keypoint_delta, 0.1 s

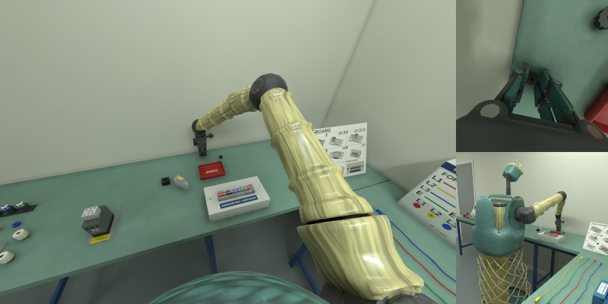R -174 649 814, -5 98 21, 26 22 -94, 21. Base. Camera 675, 0 62 78, 100 0 0

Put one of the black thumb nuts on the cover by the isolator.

R500497500502501492498497508 B500500500
